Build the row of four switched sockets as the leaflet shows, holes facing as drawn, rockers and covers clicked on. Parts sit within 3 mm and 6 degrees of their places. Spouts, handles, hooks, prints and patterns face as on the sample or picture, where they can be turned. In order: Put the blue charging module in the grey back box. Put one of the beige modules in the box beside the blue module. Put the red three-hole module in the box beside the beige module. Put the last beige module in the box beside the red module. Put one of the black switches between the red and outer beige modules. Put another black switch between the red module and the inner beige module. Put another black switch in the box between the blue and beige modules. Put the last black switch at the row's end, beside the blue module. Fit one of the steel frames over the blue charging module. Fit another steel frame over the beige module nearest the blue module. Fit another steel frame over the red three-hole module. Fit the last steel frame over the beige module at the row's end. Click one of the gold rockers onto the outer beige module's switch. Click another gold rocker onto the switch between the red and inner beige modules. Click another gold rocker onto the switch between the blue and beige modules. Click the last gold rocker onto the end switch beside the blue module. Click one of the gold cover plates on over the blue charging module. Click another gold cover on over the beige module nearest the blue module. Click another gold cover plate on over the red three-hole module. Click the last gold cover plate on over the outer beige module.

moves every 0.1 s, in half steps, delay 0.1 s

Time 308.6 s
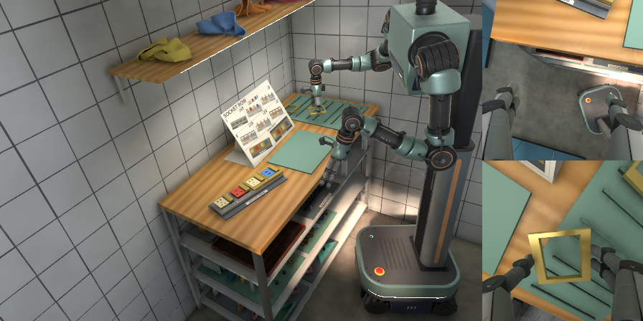C534 R570731693499600500500500600080t500450645i512547647m488548646e649671686 L555710522471596503546511588126t500575645i512426647m488426647e642690507

B504506516
B508512533
B511518549
R498496490502500499500 B514521560
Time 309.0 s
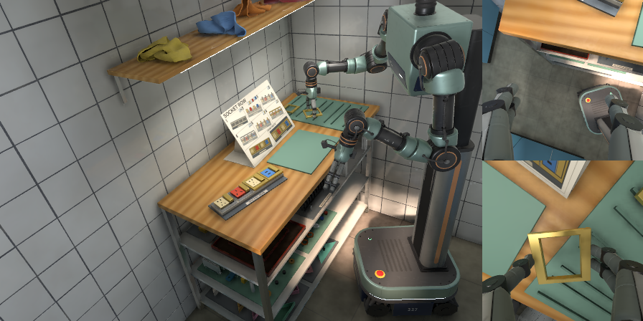C534 R560731685499600499494501600080t500450645i512547647m488548646e642671683 L557710513470595501540511591126t500575645i512426647m488426647e643690504

B515524567
B515523566
B514522562
B512518551
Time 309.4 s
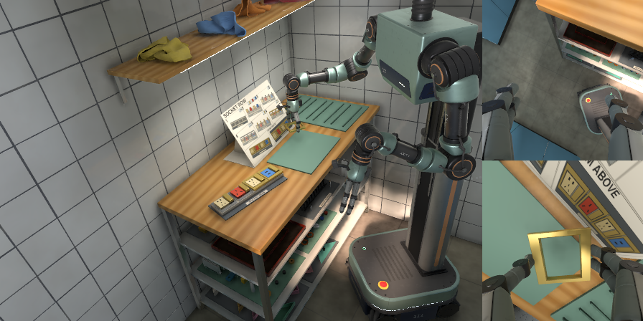C534 R532731654500600500475500597080t500450645i512547647m488548646e615671669 L562710484471596496522511597126t500575645i512426647m488426647e649690493

B508513536
B504506519
B502503511
B506504519
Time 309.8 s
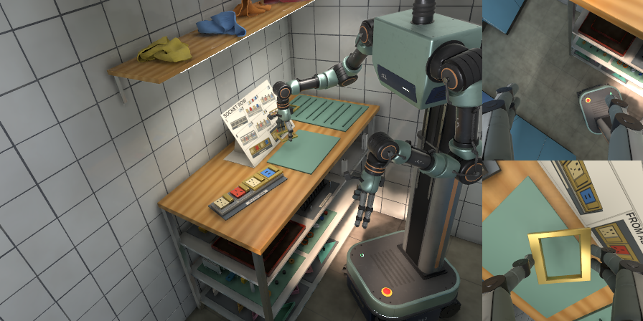C534 R522730637500600500466500594080t500450645i512547647m488548646e600671658 L567711471471596494513510599126t500575645i512426647m488426647e654690487

B512508536
B518512553
B521516562
B522517567
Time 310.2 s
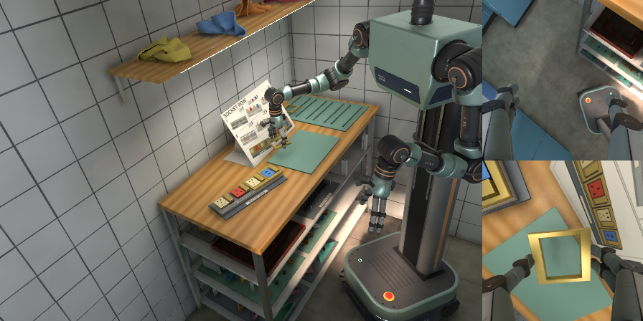C534 R509731619499600499455500589080t500450645i512547647m488548646e586671649 L573710459472595490501511599126t500575645i512426647m488426647e657690484

B522517567
B519515561
B515512548
B510508533
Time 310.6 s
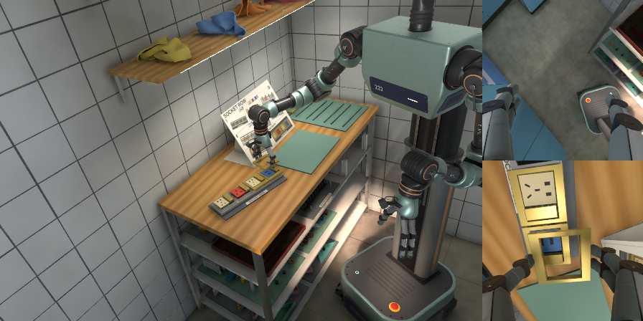C534 R493731582500600500439500579080t500450645i512547647m488548646e562671627 L585710437475596485483511598126t500575645i512426647m488426647e663690478

B504503514
hold
hold
hold
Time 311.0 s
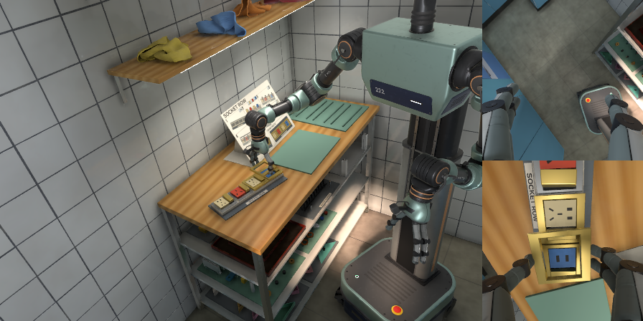C534 R490731574500600500436500577080t500450645i512547647m488548646e556671619 L589710433475596484479511597126t500575645i512426647m488426647e666690477

R499498498
hold
hold
hold
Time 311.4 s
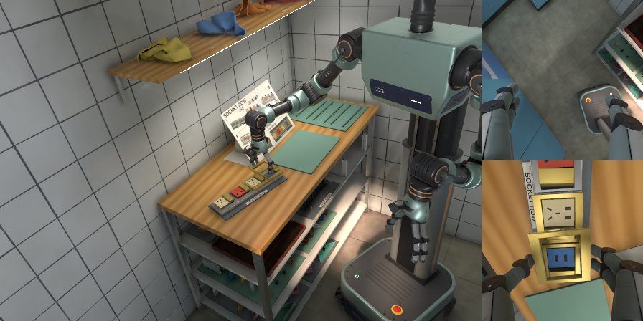C534 R490731574500600500436500577080t500450645i512547647m488548646e556671619 L589710433475596484479511597126t500575645i512426647m488426647e665690477

hold
R493498492
R478498478
R458496461500502500500
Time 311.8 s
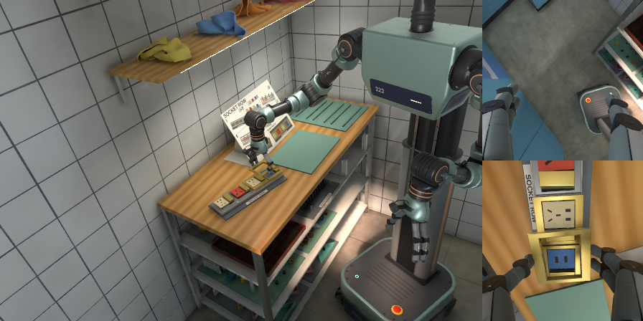C534 R489731573500600499436500577080t500450645i512547647m488548646e556672618 L589710433475595484479511597126t500575645i512426647m488426647e665690477

R442498448
R431498439500504500500
R425498435
R433502441501502502500
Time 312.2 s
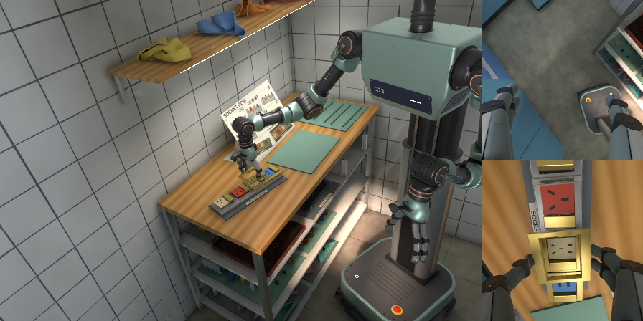C534 R475731562501600499438501578080t500450645i512547647m488548646e548676600 L589710433475596484479511597126t500575645i512426647m488426647e665690477

R442506448501502502500
R462508464
R476510477
R490510491
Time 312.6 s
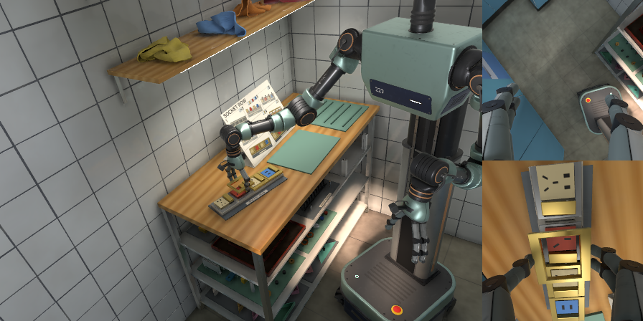C534 R464733552501600500439501579080t500450645i512547647m488548646e539673583 L589710433475596484479511597126t500575645i512426647m488426647e665690477

R497506497
hold
hold
hold
R504506500500504500500
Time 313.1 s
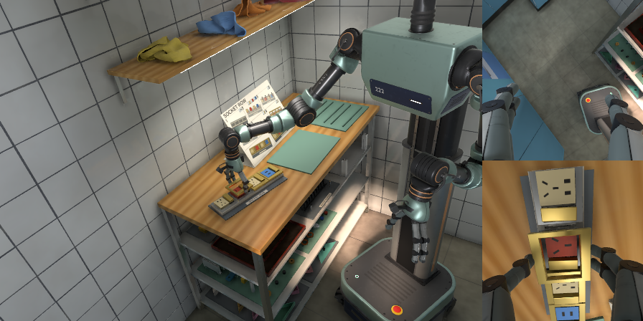C534 R463734551500600500439500579080t500450645i512547647m488548646e537673580 L589710433475596484479511597126t500575645i512426647m488426647e665690477

R505512502500506500500
R503512503
R503510501
R501510497
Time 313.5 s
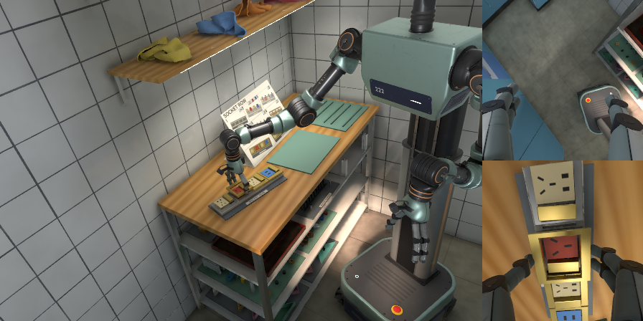C534 R463737552500600500441500581080t500450645i512547647m488548646e538673580 L589710433475596484479511597126t500575645i512426647m488426647e665690477

R501512497
R500514500
R503514501
R503510501
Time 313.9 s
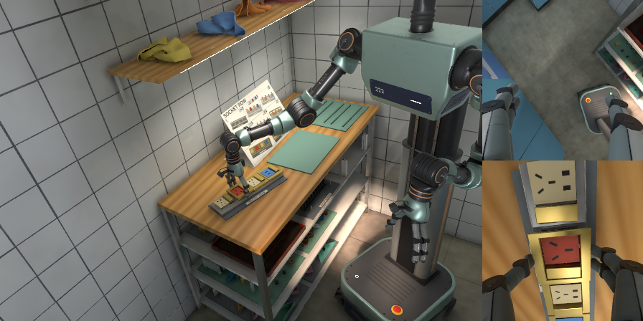C534 R463740551500600500441500581080t500450645i512547647m488548646e538673579 L589710433475596484479511597126t500575645i512426647m488426647e665690477

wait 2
Rt500536494i500472496m500471496
Rt500551485i500460491m500459491
Rt500553483i500459490m500457490
R503504501t500554482i500457489m500456489
R503510501
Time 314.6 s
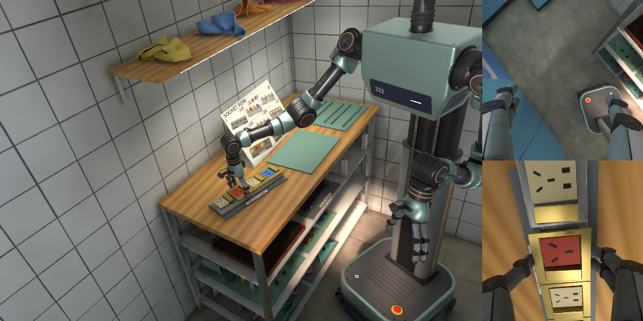C534 R463741551500600500441500581079t500451645i512547646m488547646e538673578 L589710433475596484479511597126t500575645i512426647m488426647e665690477

R503516501
R503526501
R503532501
R503536501
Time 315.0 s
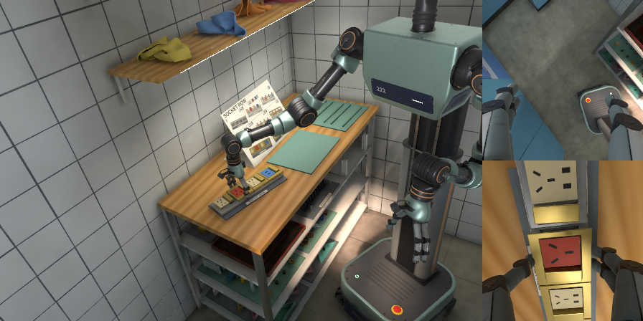C534 R463742551499600500441500581078t500451645i512547646m488547646e537672578 L590710433475595484479511597126t500575645i512426647m488426647e665690477

hold
hold
R503524503
R503514503
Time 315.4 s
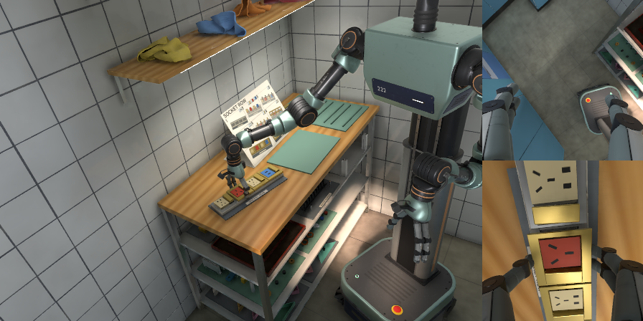C534 R463742551499600500441499581078t500451645i512546646m488547646e537672577 L590710433475595484479511597126t500575645i512426647m488426647e665690477

R503508503
R503502501
hold
R503502501
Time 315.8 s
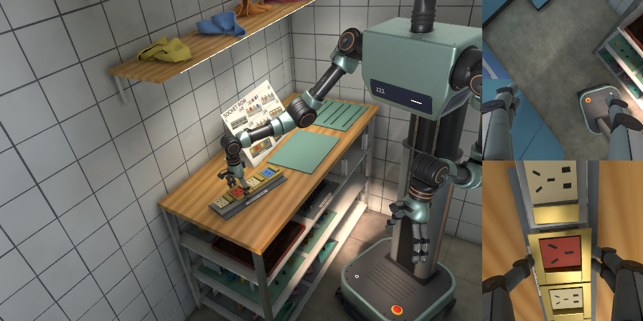C534 R463742551500600500441500581078t500451645i512546646m488547646e537673578 L589710433475596484479511597126t500575645i512426647m488426647e665691477

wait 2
R503498501
R503494501
R503494501
hold
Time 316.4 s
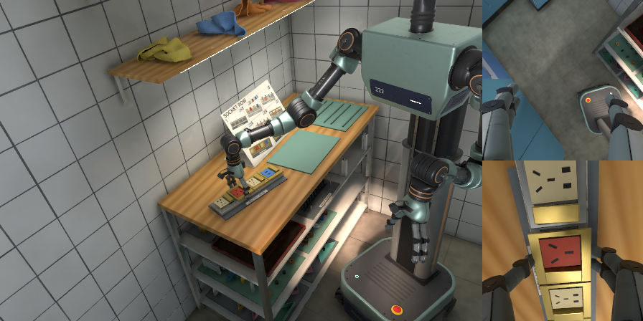C534 R463742551500600500441500581078t500451645i512546646m488547646e538673578 L589710433475596484479511597126t500575645i512426647m488426647e665691477

hold
Rt500541491i500466494m500466494
Rt500515500i500488500m500488500
Rt500499500i500501500m500501500
Rt500498500i500502500m500502500
Rt500497500i500503500m500503500
Rt500497500i500504500m500504500
Rt500493500i500509500m500508500
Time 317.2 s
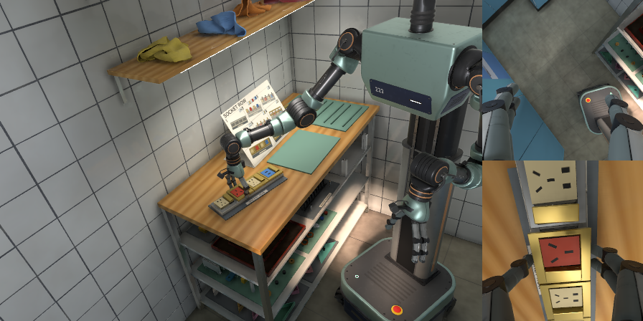C534 R463741551500600500441500581085t500448645i512549646m488550646e538673578 L589710433475596484479511597126t500575645i512426647m488426647e665690477

Rt500495500i500507500m500506500
hold
Ri500501500
hold
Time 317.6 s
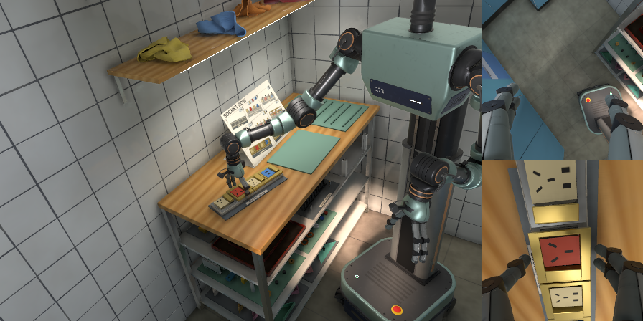C534 R463741551500600500441500581097t500442645i512556646m488556646e537673578 L589710433475596484479511597126t500575645i512426647m488426647e665690477

hold
R503494501
R504484500
R507472501
R523460510500490500500
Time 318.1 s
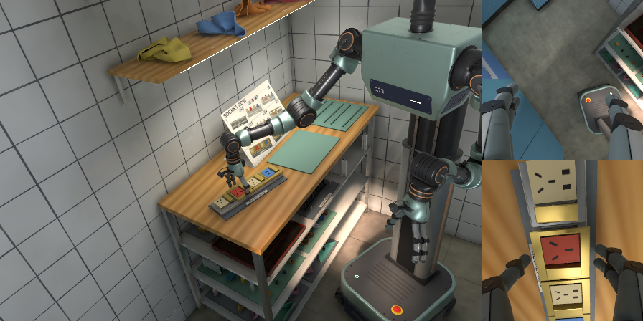C534 R463739551500600500441500581097t500442645i512556646m488556646e538673579 L589710433475596484479511597126t500575645i512426647m488426647e665690477

R546452518500478500500
R571462526500464500500
R585478530500456500500
R591490533500452500500
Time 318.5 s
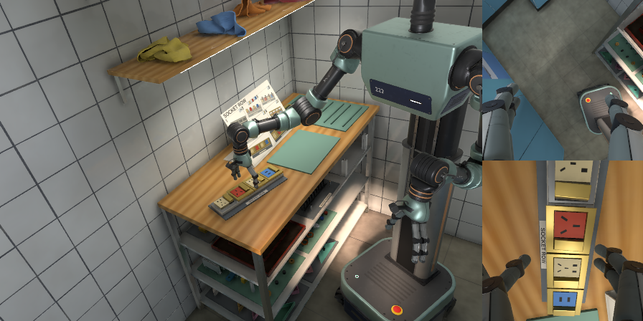C534 R474731555499600500426500568097t500442645i512556646m488556646e544677588 L589710433475596484479511597126t500575645i512426647m488426647e665690477

R580494528499458498500
R558498522499472498500
R538500513
R517500506502496499500
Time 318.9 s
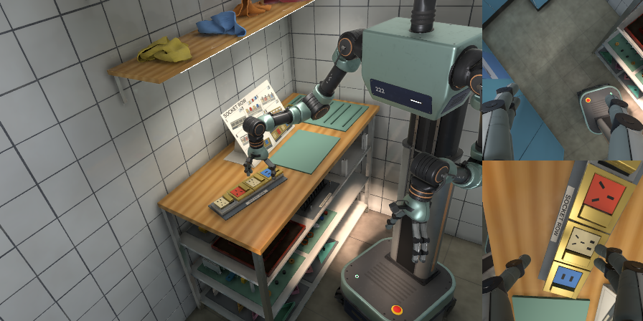C534 R489731561499600500412500547097t500442645i512556646m488556646e555679603 L589710433475595484479511597126t500575645i512426647m488426647e665690477

R507498501
R502498499500500500500
hold
hold
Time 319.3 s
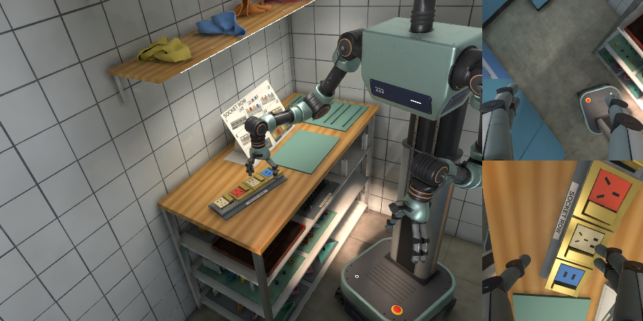C534 R490731561500600500411500546097t500442645i512556646m488556646e556679604 L589710433475596484479511597126t500575645i512426647m488426647e665690477

hold
hold
hold
R501498502
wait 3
B497498498
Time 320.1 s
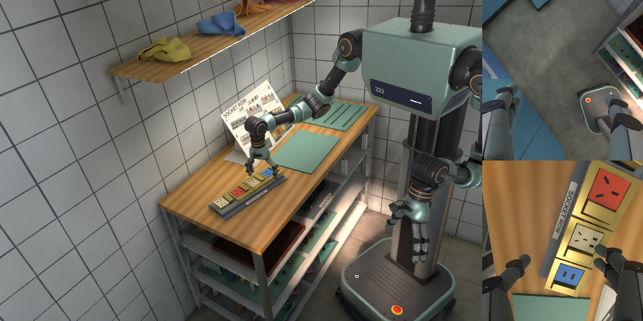C534 R490731561500600500411500546097t500442645i512556646m488556646e556679605 L589710433475596484479511597126t500575645i512426647m488426647e665690477

B490493494
B480486487
B469479479
B459473473
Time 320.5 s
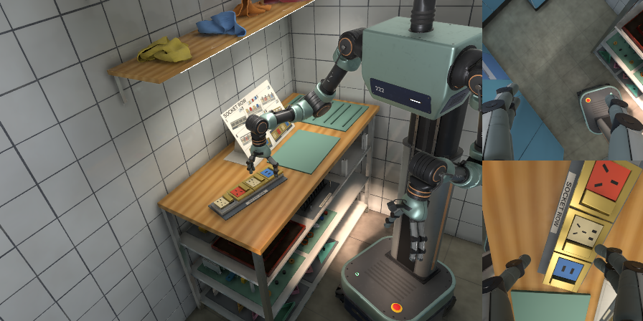C534 R492731567500600501412499548097t500442645i512556646m488556646e559679611 L588711437475596485480510598126t500575645i512426647m488426647e666690481

B453469469
B447465465
B446465465
B446465465
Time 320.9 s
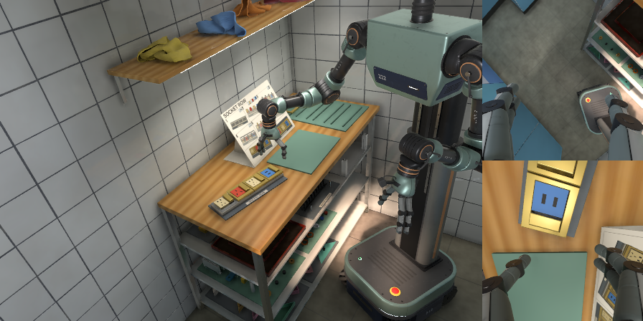C534 R505731603500600500417500556097t500442645i512556646m488556646e576679639 L590710464474595487489511599126t500575645i512426647m488426647e671690500

B449466466
B455470469
B461475473
B470480479
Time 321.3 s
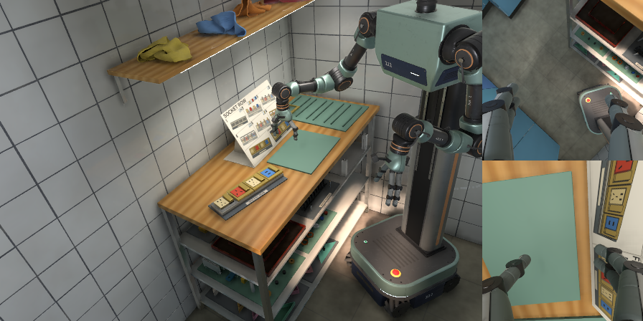C534 R523731639500600500423500564097t500442645i512556646m488556646e597679667 L594710494472595489499511599126t500575645i512426647m488426647e677690520

B480487487
B491494494
hold
hold
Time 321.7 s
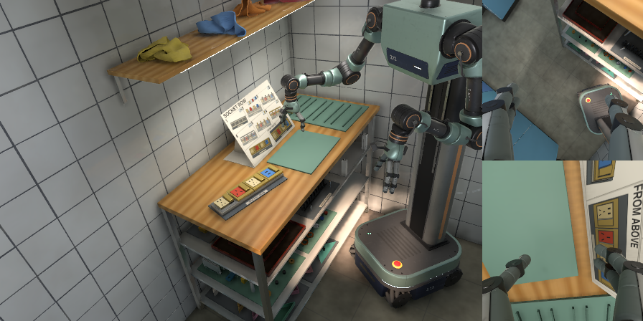C534 R533731655499600500426500567097t500442645i512556646m488556646e608679679 L597710506472595490504511599126t500575645i512426647m488426647e682690528

hold
hold
hold
hold
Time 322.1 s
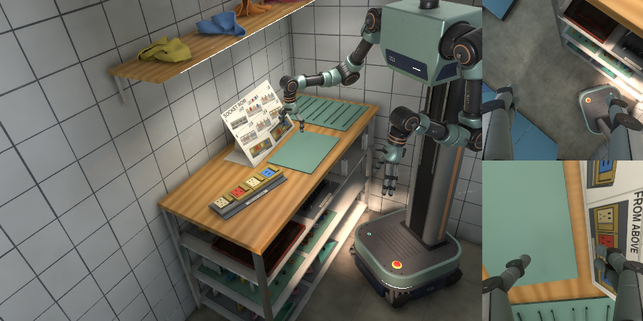C534 R532731653500600500426500567097t500442645i512556646m488556646e607679679 L596710504472596491504511599126t500575645i512426647m488426647e681690528

hold
hold
R510498509
R522498523500502500500
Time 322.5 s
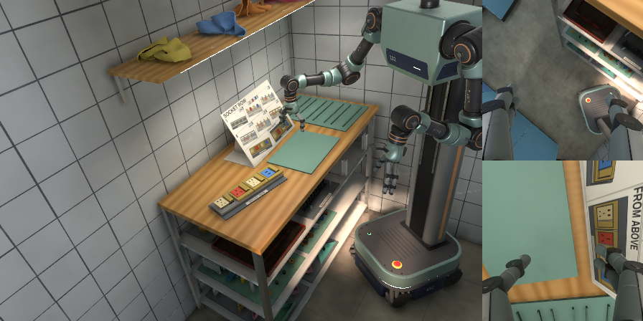C534 R532731654500600500426500567097t500442645i512556646m488556646e607679679 L596710505472595491504511599126t500575645i512426647m488426647e681690529

R540498546500508500500
R555498562499514498500
R564498574500520494500
R566498579501522487500
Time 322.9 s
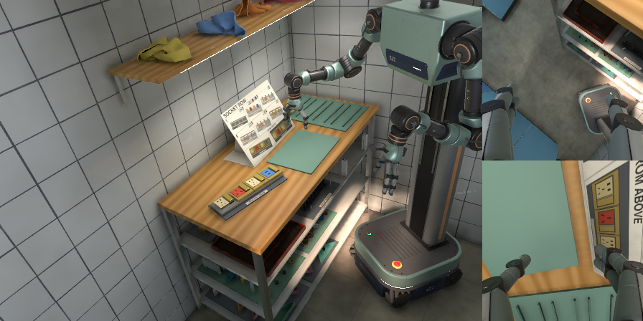C534 R540731663500600500429500571097t500442645i512556646m488556646e613673692 L596710505472596491504511599126t500575645i512426647m488426647e681690528

R559498584502514484500
R549498590501502482500
R532496595499488481500
R512496599497474482500
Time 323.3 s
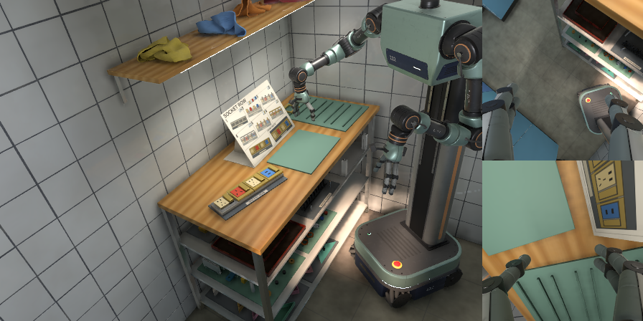C534 R552731681511599501437506577097t500442645i512556646m488556646e616653711 L596710505472596491504511599126t500575645i512426647m488426647e681690528

R491498603492462486500
R478498601490456491500
R468496599488454498500
R462496599486456503500
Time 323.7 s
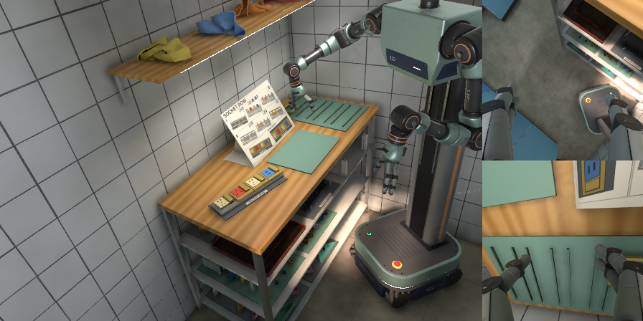C534 R551731702521598500422517560097t500442645i512556646m488556646e612645715 L596710505472596491504511599126t500575645i512426647m488426647e681690528

R463498597489466511500
R465502591495480515500
R472504580502506521500
R478508563507532523500
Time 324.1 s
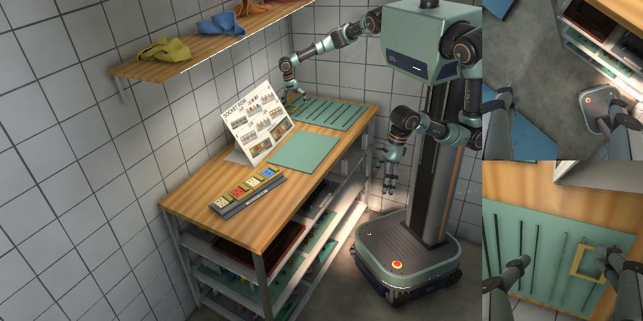C534 R543731723516599497409516538097t500442645i512556646m488556646e608646713 L596710505472596491504511599126t500575645i512426647m488426647e681690528

R480516553508540520500
R479524545507536517500
R483528528504522509500
R491526514
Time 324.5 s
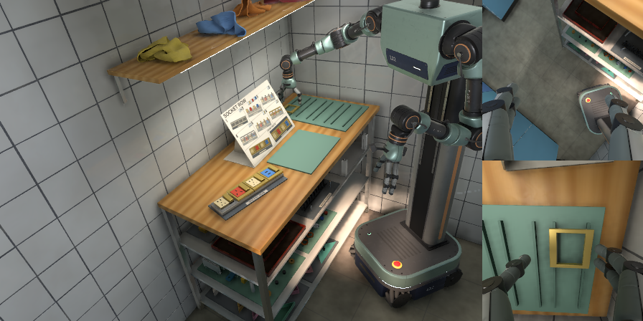C534 R538735735501600499419502559097t500442645i512556646m488556646e607646713 L596710505472595491504511599126t500575645i512426647m488426647e681690528

R497518503503502501500
R500510500
hold
R504498499500500500500
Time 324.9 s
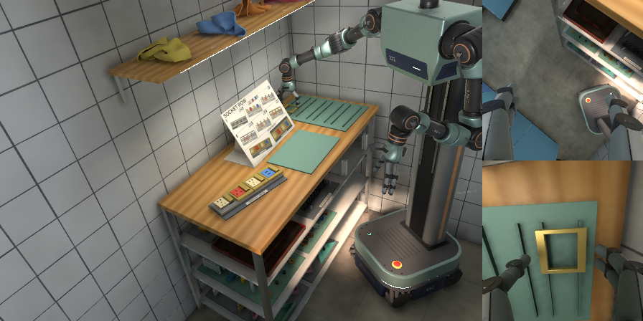C534 R536739737500600500422500563097t500442645i512556646m488556646e605651709 L596710505472596491504511599126t500575645i512426647m488426647e681690528

hold
hold
hold
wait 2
R504496499
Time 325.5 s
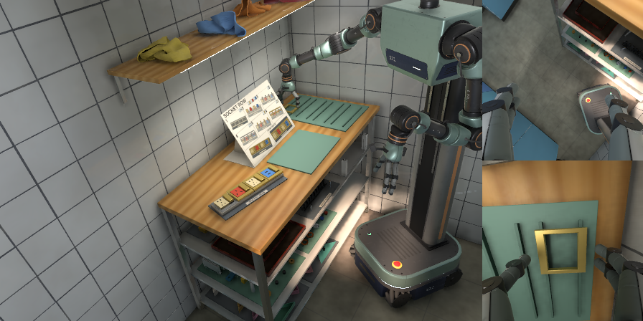C534 R536740737500600500422500563097t500442645i512556646m488556646e604651709 L596710505472596491504511599126t500575645i512426647m488426647e681690528

hold
hold
hold
R502508499500506500500
R503518501500510500500
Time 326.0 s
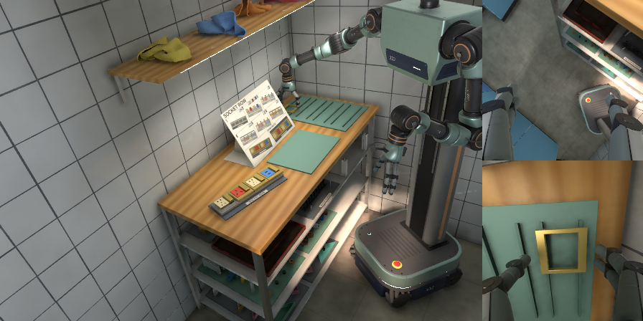C534 R536740737500600500422500563097t500442645i512556646m488556646e605651709 L596710505472596491504511599126t500575645i512426647m488426647e681690528

R502524499500508500500
R502522499
R501514497
R502502499501500502500
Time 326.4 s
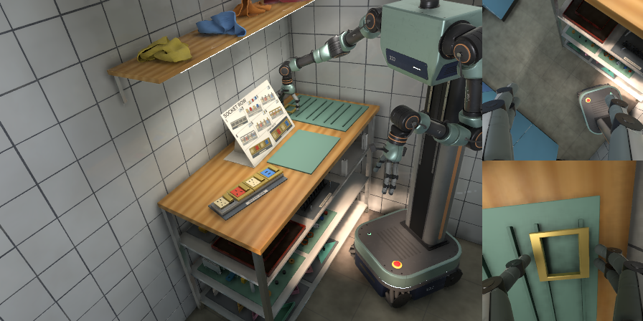C534 R536744737500600500425500567097t500442645i512556646m488556646e602655705 L596710505472596491504511599126t500575645i512426647m488426647e681690528

hold
hold
Rt500505500i500495500m500495500
Rt500513500i500488500m500487500
